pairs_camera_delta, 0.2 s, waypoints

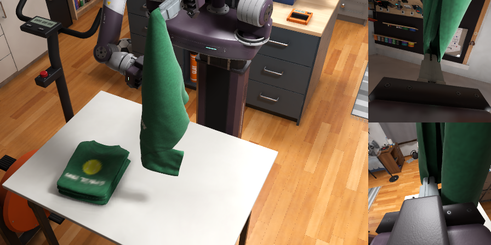R -49 -107 1192, 85 48 -20, -49 61 -62, 2. L -62 -266 1003, -66 66 -36, 73 46 -50, 3. Base. Camera 1984, -1 -72 -69

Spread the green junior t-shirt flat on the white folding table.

R: position x=+1 y=+0 z=+2 rotation rx=+0.7 ry=-0.1 rz=+0.1 grip=-2 | L: position x=-1 y=+3 z=+0 rotation rx=-0.9 ry=+1.2 rz=-1.3 grip=-1
